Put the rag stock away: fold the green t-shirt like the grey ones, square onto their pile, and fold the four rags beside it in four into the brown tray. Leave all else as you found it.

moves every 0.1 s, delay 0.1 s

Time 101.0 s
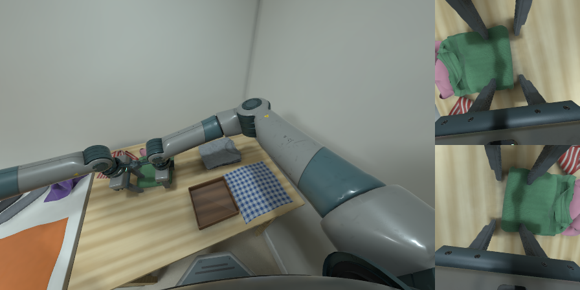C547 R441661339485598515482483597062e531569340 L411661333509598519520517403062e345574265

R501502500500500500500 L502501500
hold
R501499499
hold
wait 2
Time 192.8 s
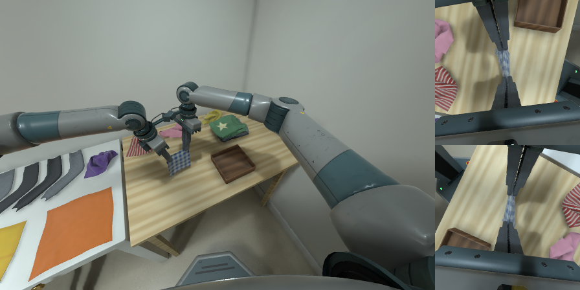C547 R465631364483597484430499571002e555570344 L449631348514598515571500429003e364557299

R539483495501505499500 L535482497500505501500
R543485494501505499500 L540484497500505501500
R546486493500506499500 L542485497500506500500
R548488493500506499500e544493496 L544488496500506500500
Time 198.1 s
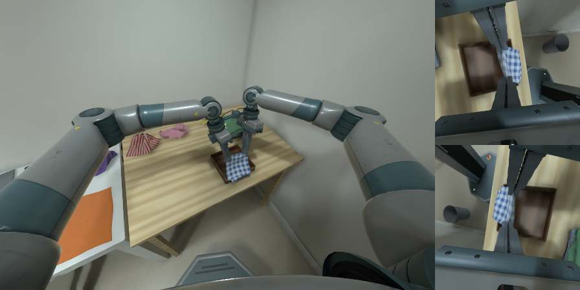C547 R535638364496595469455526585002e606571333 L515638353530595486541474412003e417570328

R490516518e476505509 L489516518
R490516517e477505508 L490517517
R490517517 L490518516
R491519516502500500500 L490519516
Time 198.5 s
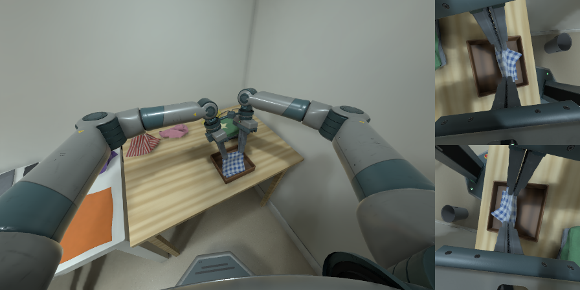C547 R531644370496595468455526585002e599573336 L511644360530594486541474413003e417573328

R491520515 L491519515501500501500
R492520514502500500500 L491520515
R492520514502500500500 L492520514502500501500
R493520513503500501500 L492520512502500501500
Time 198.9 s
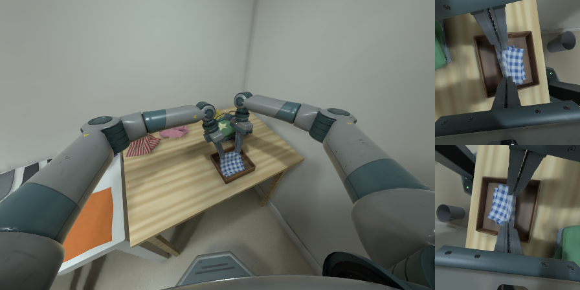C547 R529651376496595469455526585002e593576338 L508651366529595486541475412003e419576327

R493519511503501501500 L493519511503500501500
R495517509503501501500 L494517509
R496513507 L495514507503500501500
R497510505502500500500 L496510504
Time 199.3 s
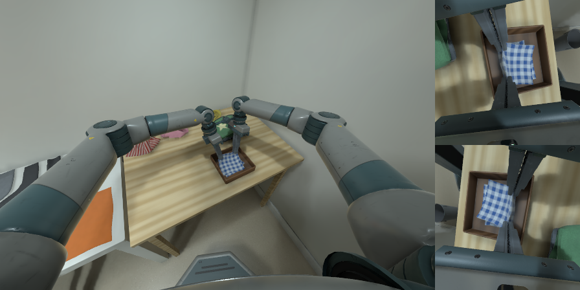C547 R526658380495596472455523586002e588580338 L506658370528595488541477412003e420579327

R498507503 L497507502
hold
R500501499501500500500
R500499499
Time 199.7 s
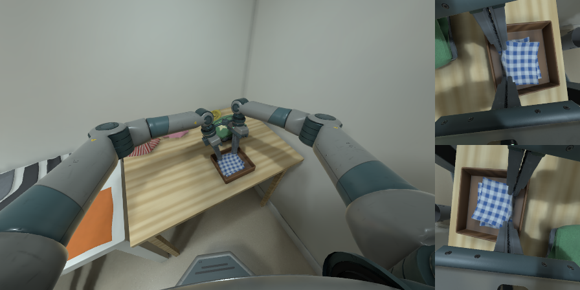C547 R526661382494596473455521587002e587581338 L505661372528596490541479411003e421581326

hold
hold
R499499500502500501500 L499499500502499501500
R499499501504500502500 L499499501504499502500
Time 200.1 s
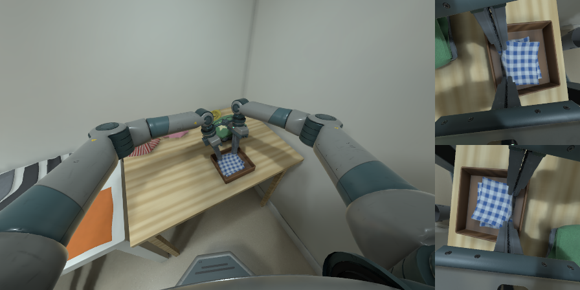C547 R526661382494596474455521587002e587581338 L505661372528596490541479411003e421581326

R498499503507501503500 L498499503507499503500
R497499504509501504500 L497498503509499504500
R497499504508501504500 L497499503509499504500
R498499503507501504500 L497499503507499504500
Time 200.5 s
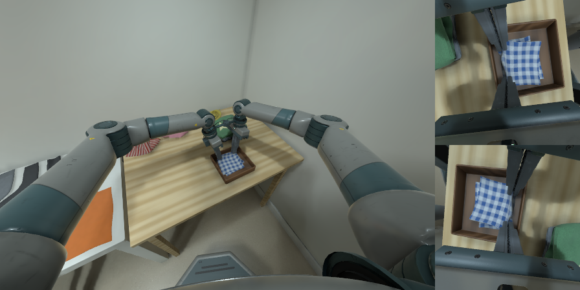C547 R525661383490598482455512588002e591582337 L505661373524597498543488411003e420580327

L498499502504499502500
hold
hold
hold
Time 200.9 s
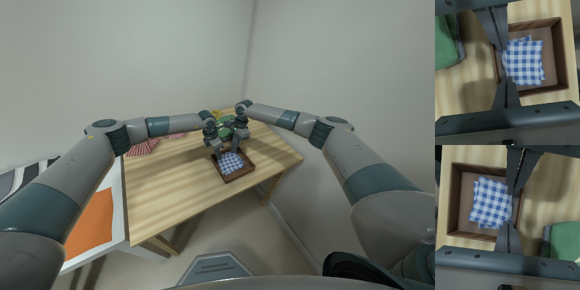C547 R525661384487598486455507589002e595582335 L505661374522598503544493411003e419578327

hold
R499499498
R498500499 L498499498
L497499498
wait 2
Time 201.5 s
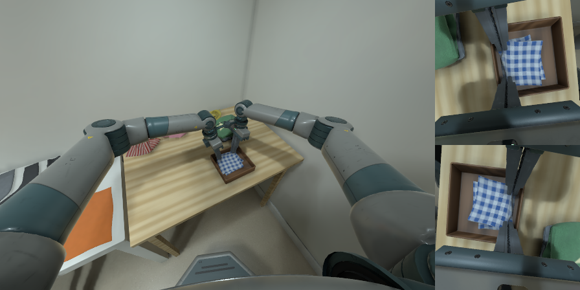C547 R524661384487598486455507589002e594582336 L504661374522598503544493411003e419578327

hold
hold
R500498498500500500512 L500499499501500501511
R501498497 L500498498
R501497497 L501498497
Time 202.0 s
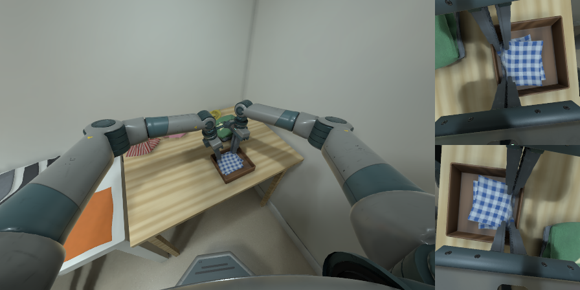C547 R524661384487598486455507589014e594582336 L504661374522598504545493411014e419578327

R502497496501499499500 L502497497
R501497496
R501497497 L501497498
L500498498
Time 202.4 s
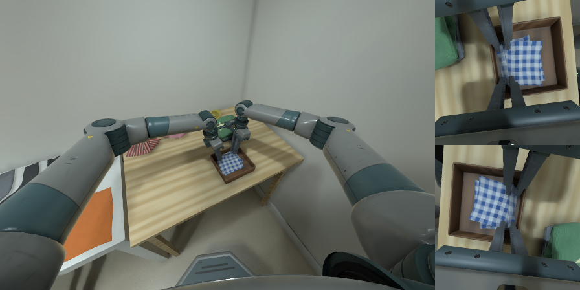C547 R525661383488598487454507589014e595582335 L505661373521598504545494411014e419578327

hold
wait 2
R500496499 L500497499
R501493499 L499493499
R501488500e499494502 L499488499500501500500
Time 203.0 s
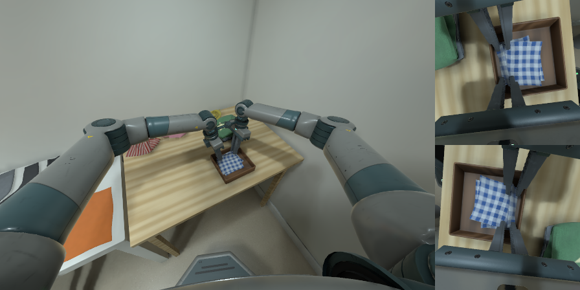C547 R525660383488598486454507589014e596582335 L505660373521598504544494411014e419578327

R501484501500501501500e501490502 L498484499
R501479501 L497479498
R501475501501501501500 L495475498501500500500
R500471499 L493471496
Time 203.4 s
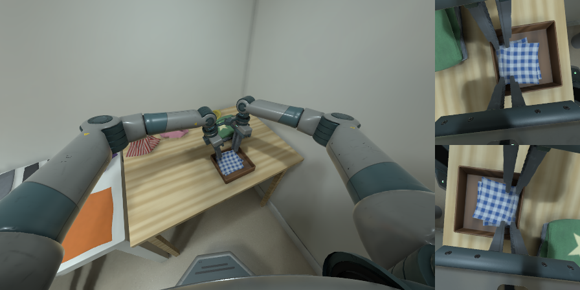C547 R526655384487598487455506589014e597579336 L504655373521598504544494410014e418575327

R499468498502500501500 L492468494501500501500
R498467496502500500500 L489467491501500502500
R497468494503500500500 L487468489501500502500e488478500
R496471493 L485472487501500502500e486478499
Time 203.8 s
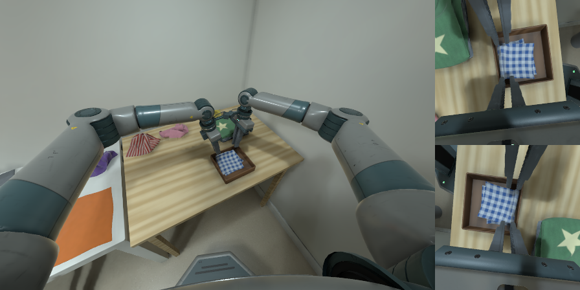C547 R526645383486598489455504589014e600574336 L501645371520598505544496410014e414569327

R495475492502500499500 L484475487501500503500e486480498
R495479492502500499500 L485479487
R495482493502500499500 L488483488501500502500
R496487493502500500500 L490487491
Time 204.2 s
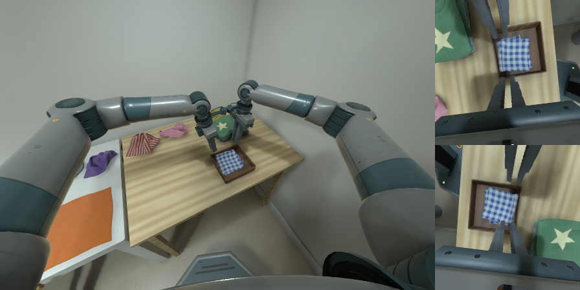C547 R524636381487599492455501589014e601570336 L497636367517598507544499410014e409561327

R497491495 L493491493500500502500
hold
R499497498
L499499498500500500500
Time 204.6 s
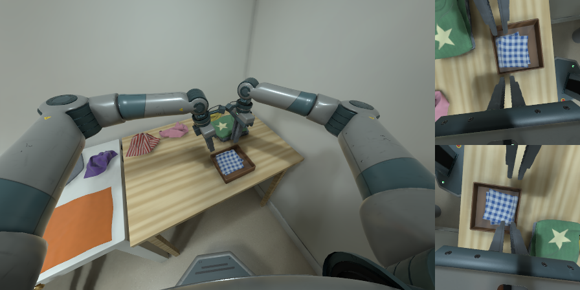C547 R523634380487599493455500589014e602568336 L494634366515599507544500410014e406558326

hold
hold
hold
B501499504
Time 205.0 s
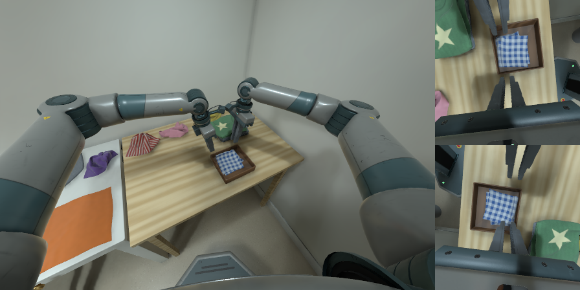C547 R523633380487599493455500589014e602568336 L494634365516599507544500410014e406558326

B506495514
B513490528
B519485542
L500501502 B525482554
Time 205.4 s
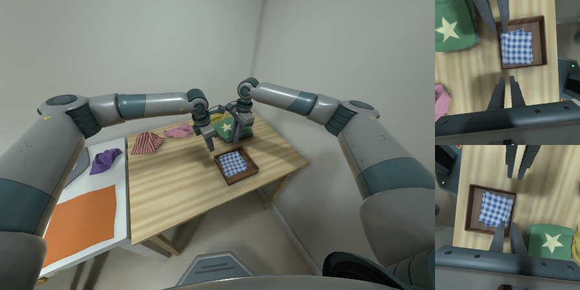C547 R523633381487599494455500589014e603568334 L494633366515599508544500410014e407559328

B530479564
B533477572
B534476576
B534476575
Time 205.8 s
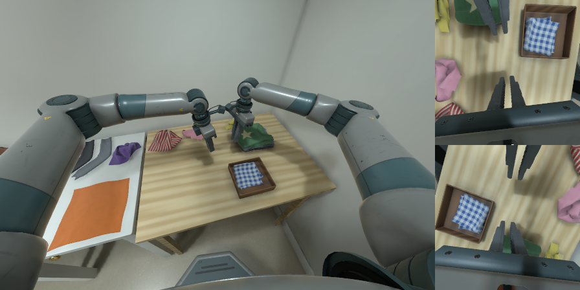C547 R523634380487599493455500589014e604568331 L494634366515599507544500410014e408558327

B533476572
B530478566
B525482557
B520486544
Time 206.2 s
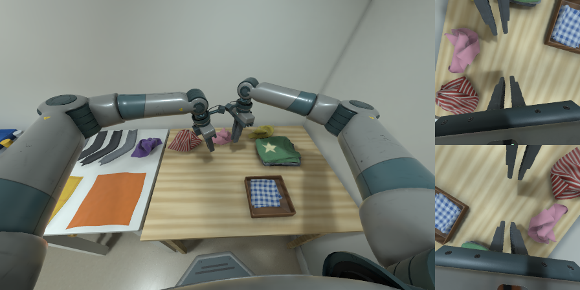C547 R523634380487599493455500589014e603568332 L494634365516599507544499410014e407558326

B513490531
B507494516
hold
hold
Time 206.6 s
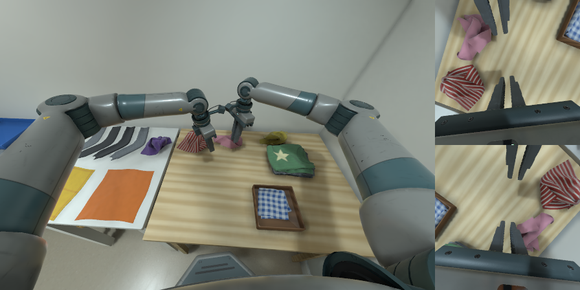C547 R523633379487599493455501589014e602568335 L494634365516598507544499410014e406558325

hold
hold
R497500501500500500514 L496500502500501500514
R495500502501499499500 L492500504500503501500
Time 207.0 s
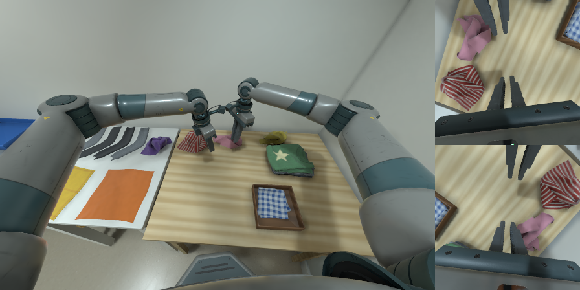C547 R523633380487599493455500589014e602568336 L494634366516599507544500410015e406558326

R491501504501498499500 L486501507500506502500
R486502506502497498500 L479502511501508502500
R480503509502497498500 L472504516501511503500
R475504512503496497500 L465505519501514504500
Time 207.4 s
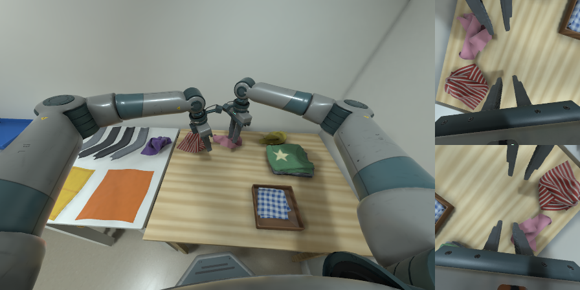C547 R520634382489599494453500588028e599568337 L489634369514599507538501407028e405558326

R472505514504495497500 L460505523500516505500
R471506515504495497500 L457506525500518505500
R470507515504495497500 L456506526500518505500
R469506516504495497500 L455506525500519505500
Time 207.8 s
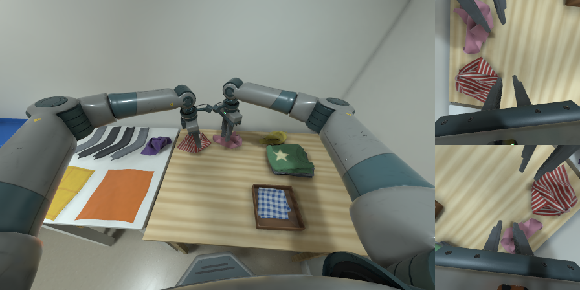C547 R511636387492600497449499586028e589568340 L476636377510599504519502402028e401559324

R469506516505494496500 L455506526500518505500
R470506516505494496500 L455506526500518505500
R471506515504495496500 L457506525499518505500
R473506514504495497500 L460505523499517505500
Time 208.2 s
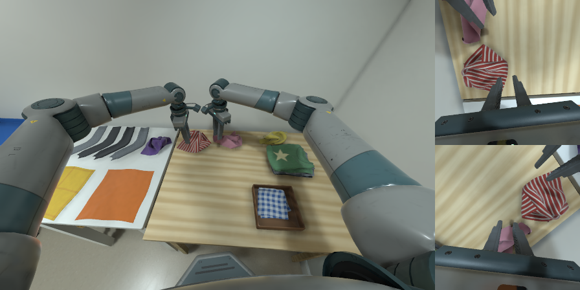C547 R501639393497600501443497582028e575569343 L461639386505600502497502400028e399559323

R476504512503496498500 L466504520499515504500
R481503510503497498500 L472503516500512503500
R486502507502498499500 L480502511500509502500
R491501504502498499500 L486501507500506502500
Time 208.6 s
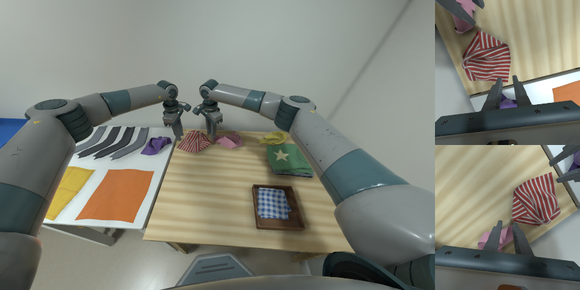C547 R493641397500600504439497579028e563569344 L450641393502600500480500402028e400560323

R495500502 L493500504
hold
L500499500
hold
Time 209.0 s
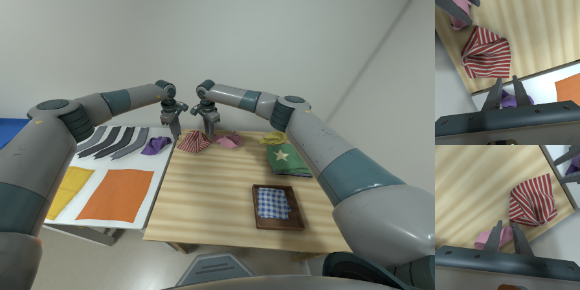C547 R491641398500600505438496578028e560569344 L447641395500600500476500403028e401560324

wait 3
R502499498 L502499499
hold
hold
R501499499
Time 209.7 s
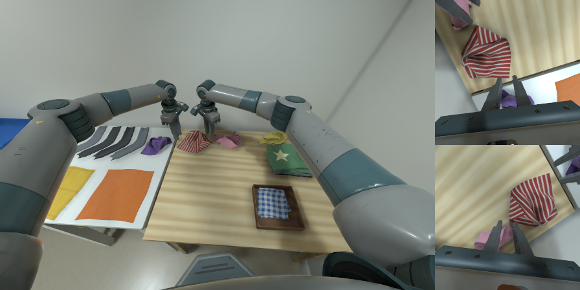C547 R491641398500600505438496578028e560569344 L447641395500600500476500403028e401560324

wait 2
R501499498 L500501499500501500500
R503499497499501500500 L500504500500503500500
R505498495 L500509502500505500500
R507498494498502500500e503498500 L500514504500506500500
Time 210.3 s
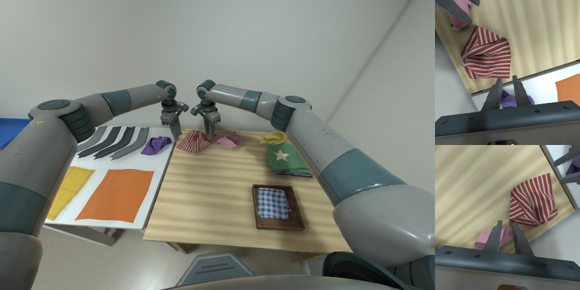C547 R492641398500600505438496578028e560569344 L447642395500600500475500403028e401561324

R510497492497503500500 L499519505501508500500
R514496490497504500500 L499523506501509500500
R518495488497505501500 L498527506501509500500
R521495486498506501500 L499529506500508500500
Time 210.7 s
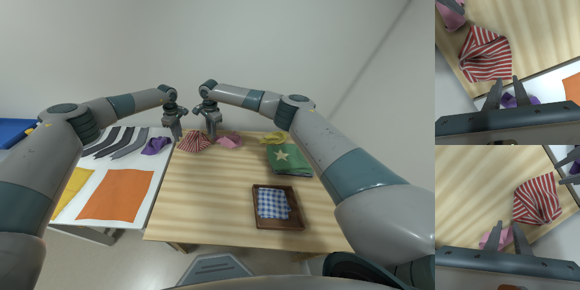C547 R494640396500600502441499580028e563568344 L447648397500600500467500406028e404564324

R522496485498507501500 L499528505500507501500
R522496485499507502500 L500525504501506501500
R520496487500507503500 L500520503501504500500
R517496489500506504500 L500516501
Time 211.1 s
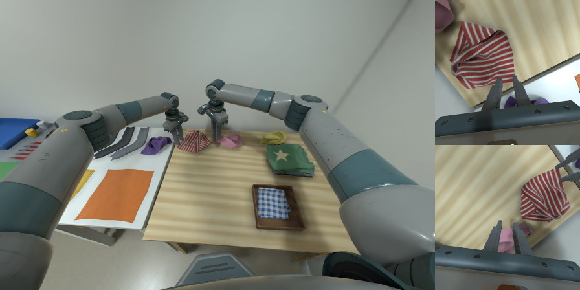C547 R501639391499600500447499585028e573568343 L446658399500600500459500409028e408570325

R513496491500505503500 L500512500500501500500
R510497493499503502500 L500507500
L500504499
L500501499
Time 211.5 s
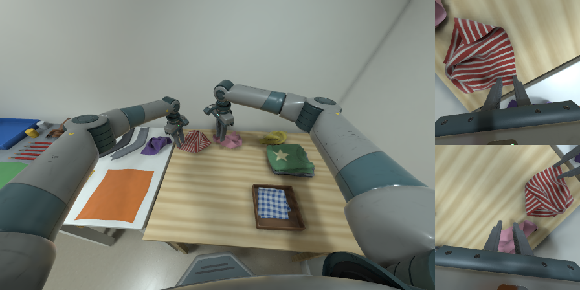C547 R506638389495600501452497588028e581569342 L446663400500600500457500410028e410573325

hold
hold
hold
L500500498
L500501498
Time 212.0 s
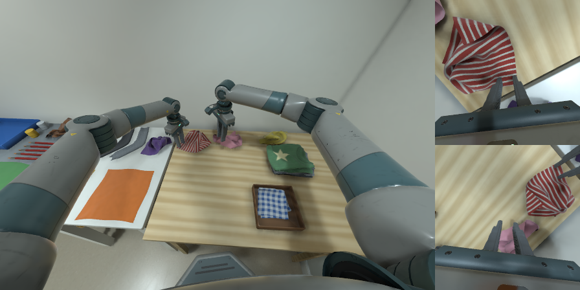C547 R507638388495600500452498588028e582569342 L446663400500600500457500410028e410574325

L500503498
L500503499
L500503499
L500502499
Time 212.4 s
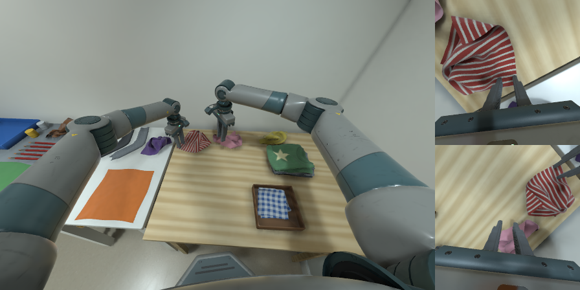C547 R507638388495600500452498588028e582569342 L446665400500600500457500410028e411574325

L500502499
L500503499
L500503499
L500503498
